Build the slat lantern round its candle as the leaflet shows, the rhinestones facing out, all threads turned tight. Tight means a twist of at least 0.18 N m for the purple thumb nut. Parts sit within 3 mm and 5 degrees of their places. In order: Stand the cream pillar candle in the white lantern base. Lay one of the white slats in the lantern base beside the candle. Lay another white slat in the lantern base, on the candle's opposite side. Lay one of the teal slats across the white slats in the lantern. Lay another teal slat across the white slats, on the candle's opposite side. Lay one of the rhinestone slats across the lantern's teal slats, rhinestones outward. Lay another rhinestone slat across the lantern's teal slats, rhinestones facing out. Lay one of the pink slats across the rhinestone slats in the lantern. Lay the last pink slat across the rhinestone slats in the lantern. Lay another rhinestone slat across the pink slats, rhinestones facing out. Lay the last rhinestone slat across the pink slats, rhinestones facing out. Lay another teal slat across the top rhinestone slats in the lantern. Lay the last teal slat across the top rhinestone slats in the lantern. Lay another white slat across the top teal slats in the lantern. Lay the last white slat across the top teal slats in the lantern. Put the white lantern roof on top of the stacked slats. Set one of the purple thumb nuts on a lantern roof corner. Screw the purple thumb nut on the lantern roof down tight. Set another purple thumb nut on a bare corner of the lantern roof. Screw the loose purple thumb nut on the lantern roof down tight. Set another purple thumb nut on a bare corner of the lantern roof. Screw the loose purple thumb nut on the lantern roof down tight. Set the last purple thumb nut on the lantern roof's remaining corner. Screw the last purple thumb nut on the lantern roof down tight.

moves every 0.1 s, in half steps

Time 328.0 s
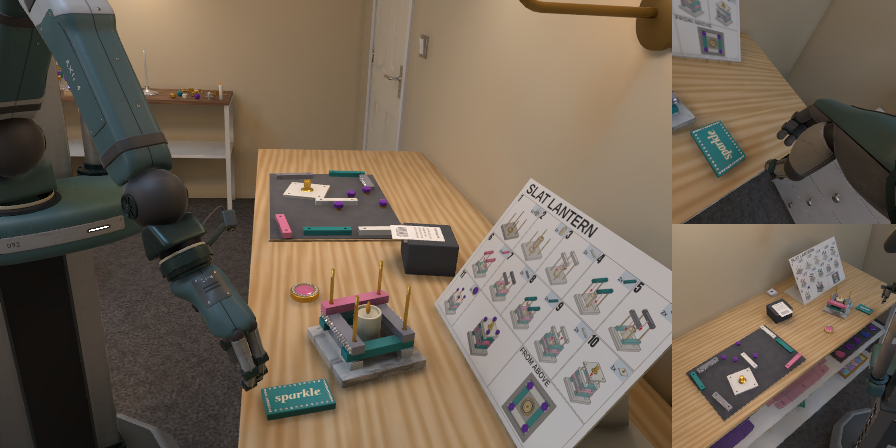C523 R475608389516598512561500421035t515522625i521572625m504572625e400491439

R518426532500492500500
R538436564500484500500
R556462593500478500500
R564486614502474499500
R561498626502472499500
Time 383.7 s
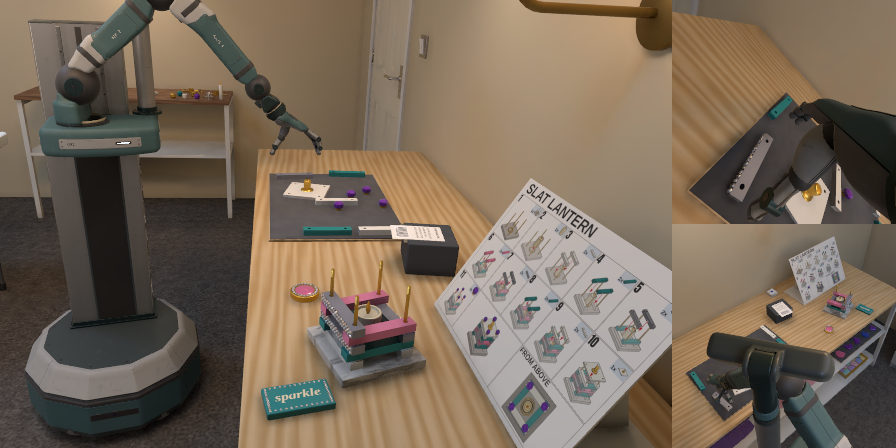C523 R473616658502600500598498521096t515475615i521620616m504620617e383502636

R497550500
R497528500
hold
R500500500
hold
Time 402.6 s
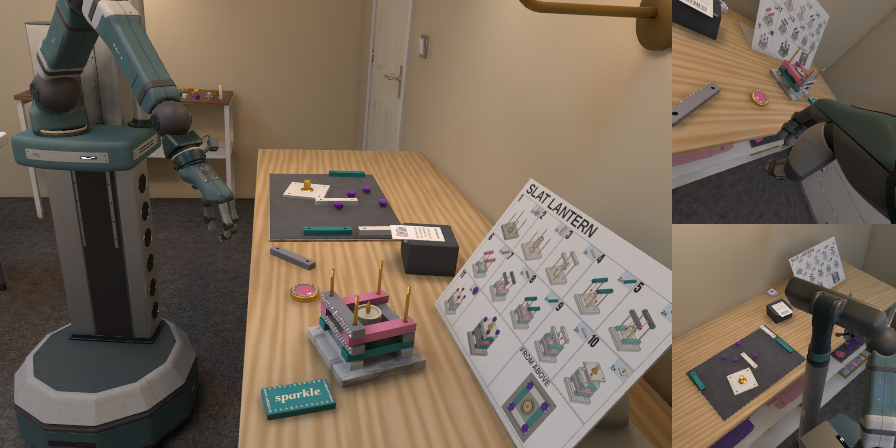C523 R446610493504600502571499430035t515522624i521571625m504572625e369503555

B508500501
R499500498 B516500501
B524500500
B530500500
B537500500
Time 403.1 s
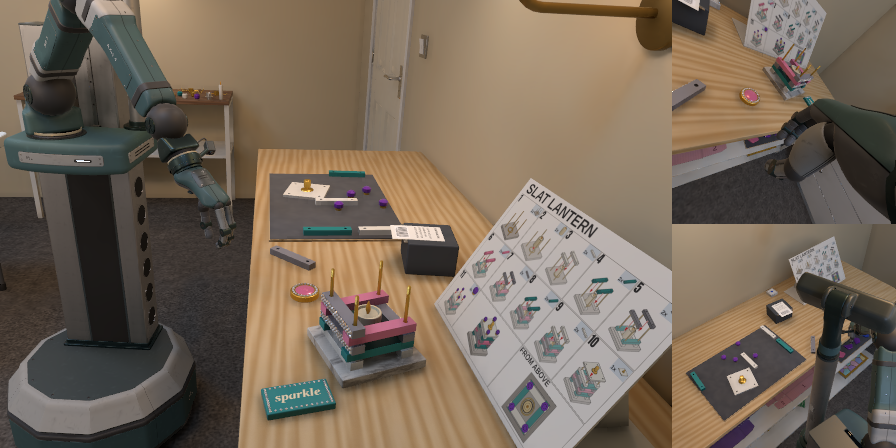C523 R446610484504600502571498430035t515522624i521571625m504572625e369503546

B543500500
B549500500
B554500500
B559500500
B563500500
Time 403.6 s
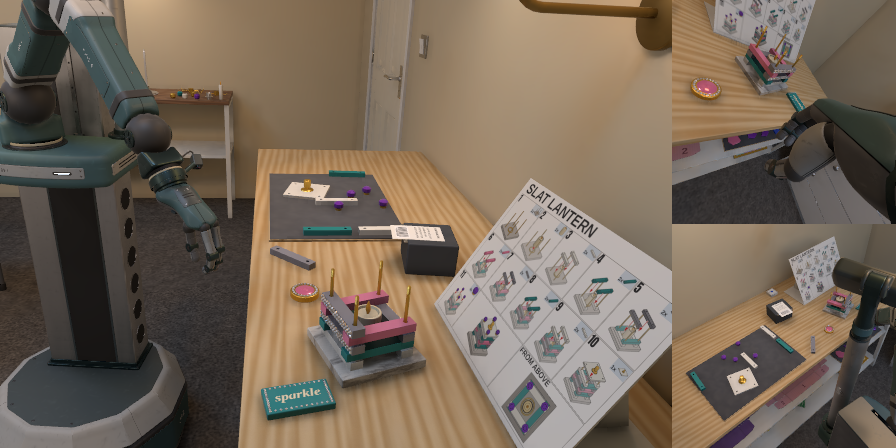C523 R445610457504600502571498430035t515522624i521571625m504572625e368503518

B566500500
B568500500
B570500500
B572500500
B573500499
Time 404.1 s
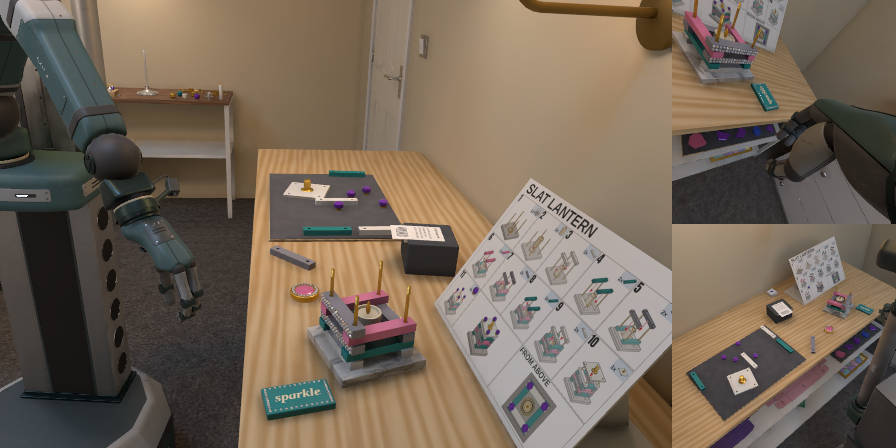C523 R445610419504600502571498430035t515522624i521571625m504572625e367503481

B572500499
B571500500
B569500500
B567500500
B564500500
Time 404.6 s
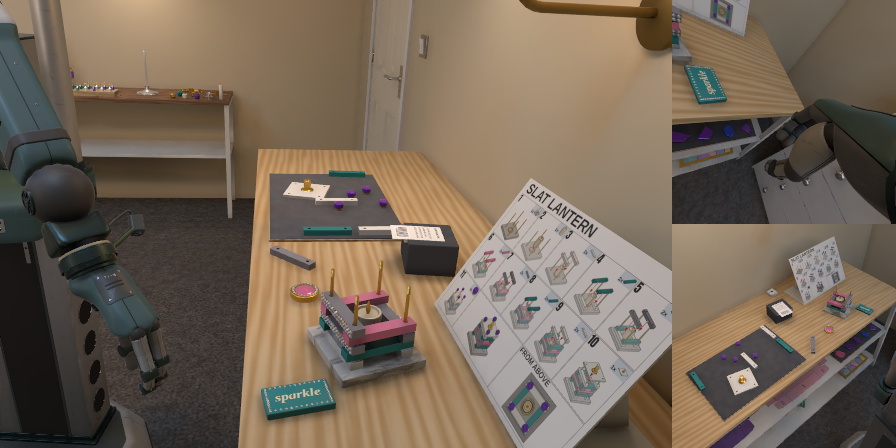C523 R443610381504600502571498430035t515522624i521571625m504572625e366503443

B559500500
B554500500
B550500500
B545500500
B538500500
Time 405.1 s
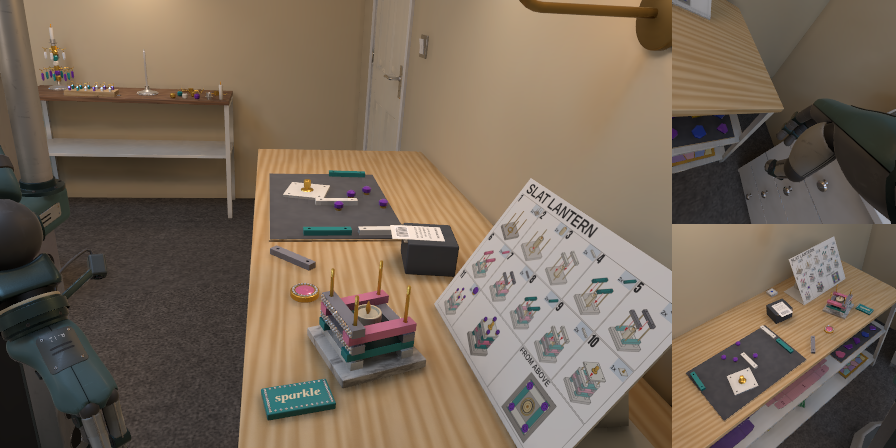C523 R443610352504600502571498430035t515522624i521571625m504572625e366503414

B531500500
B525500500
B518500500
B510500499
B504500501
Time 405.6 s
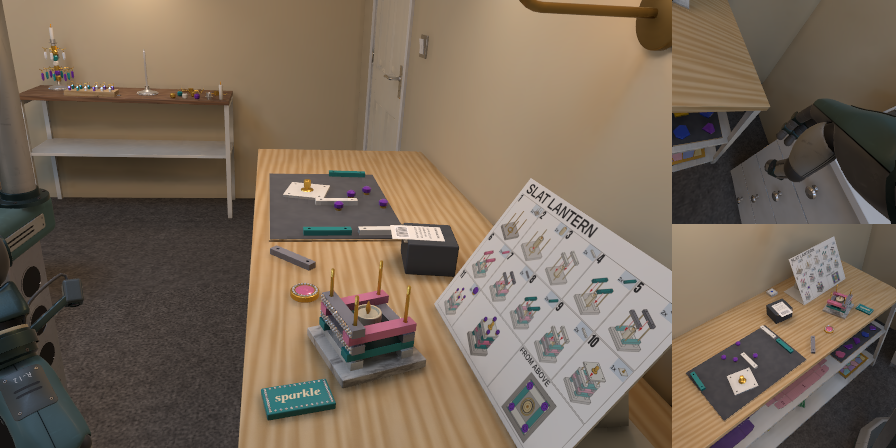C523 R442610339504600502571499430035t515522624i521571625m504572625e365503402

B504500508
B508500520
B514500534
R502500499 B519500545
R501500502 B523501555
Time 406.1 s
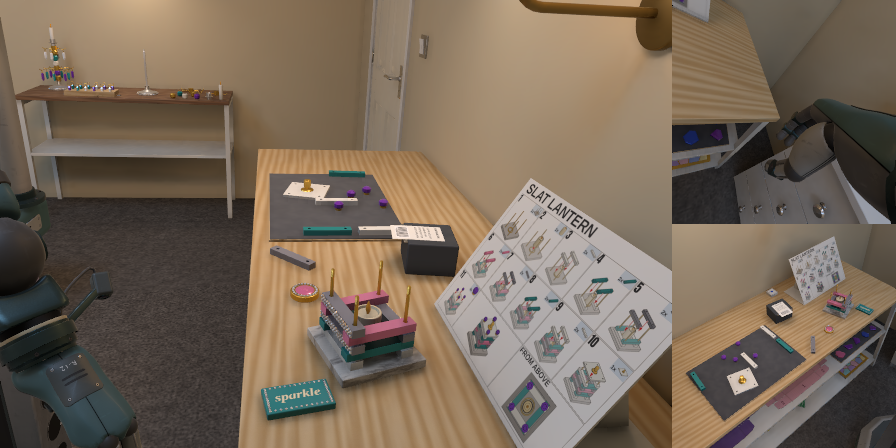C523 R453610345504600502577498436035t515522624i521571625m504572625e370503400

B527501565
R501500502 B530502571
B532502575
B533502577
B533502576
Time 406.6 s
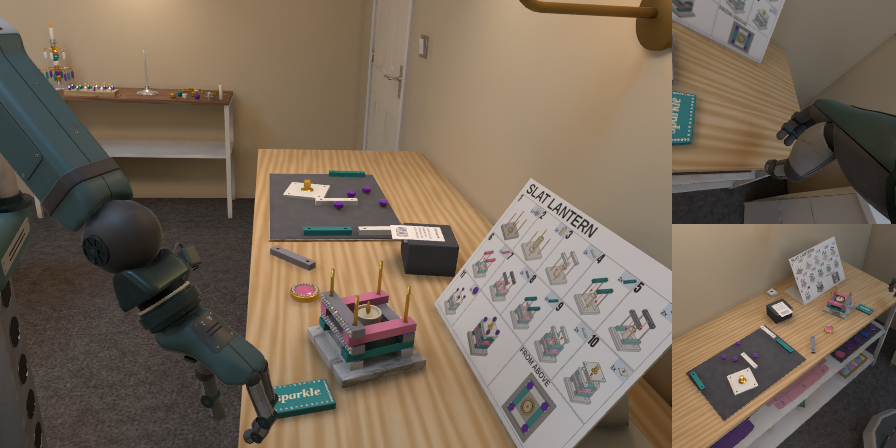C523 R479610368503600503591498459035t515522624i521571625m504572625e385503400

B532502575
B530502571
B527502565
B524501556
B519501545
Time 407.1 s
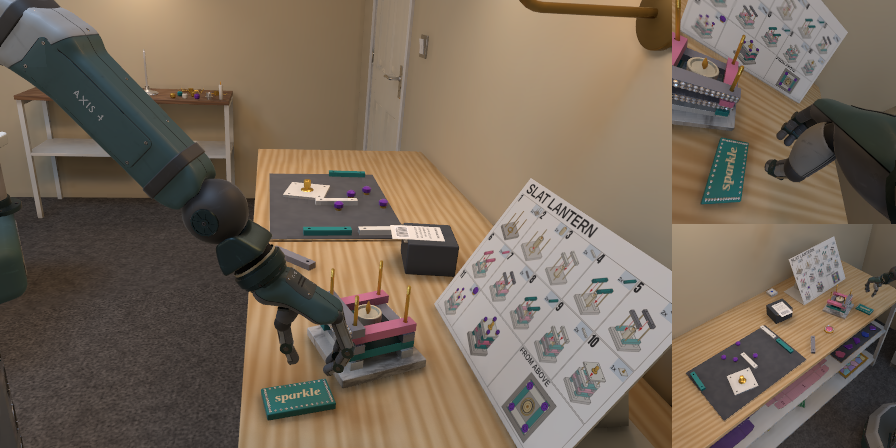C523 R498610396502600504599498483035t515522624i521571625m504572625e399503402

B515501535
R500500500 B510501522
R499500498 B504500509
R498500497
hold
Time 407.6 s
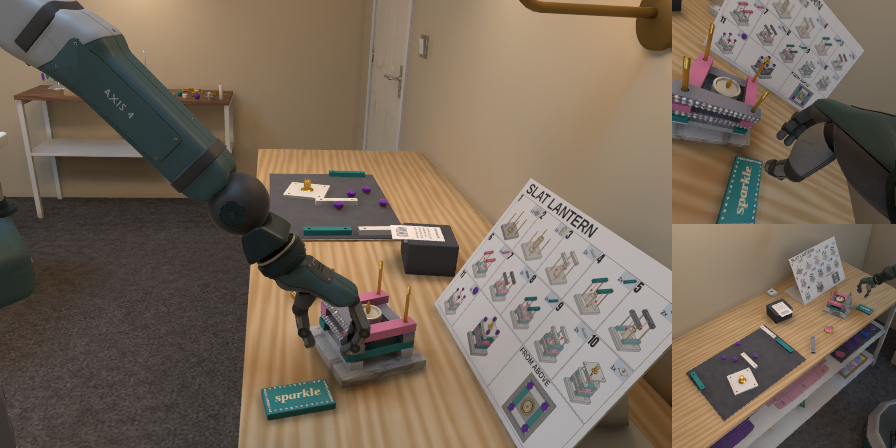C523 R502610404502600504600498491035t515522624i521571625m504572625e403503404

R500498500
hold
hold
hold
R500472500
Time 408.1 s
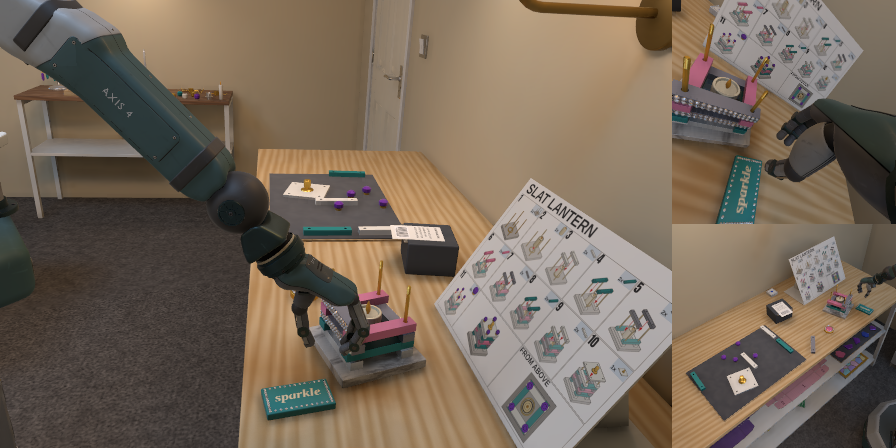C523 R502609404502600504600499490035t515522624i521571625m504572625e402503404

R501442504
R501426526497494500500
R505430555497486500500
R511454591496478501500
R509480616493472500500
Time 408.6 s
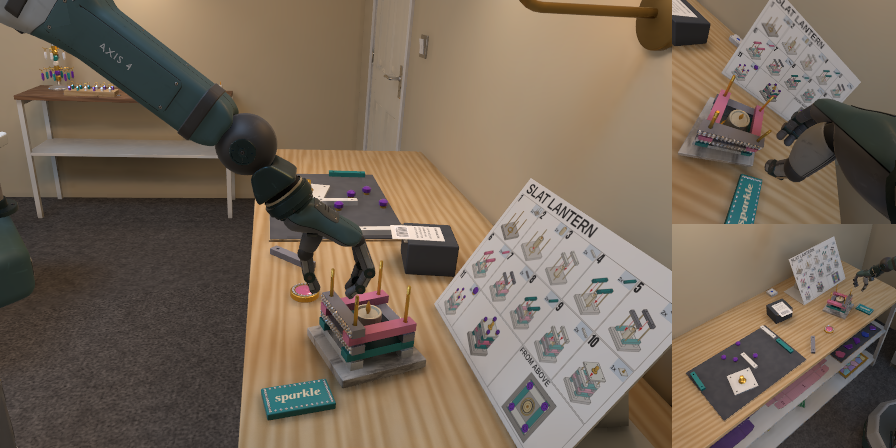C523 R503594418502600502600498503035t515522624i521571625m504572625e397497408

R504494630494468499500
R499498633494468499500
R494500632493468497500
R487502634493468497500
R480500634494470499500
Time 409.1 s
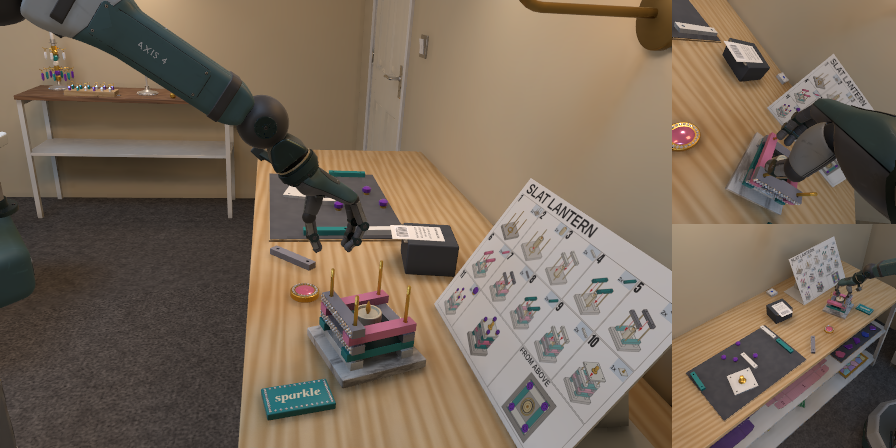C523 R502593453503600496594498533035t515522624i521571625m504572625e398500420

R476498632496470498500
R470500630495470496500
R464500629495470496500
R460500627495470496500
R454500626495470496500
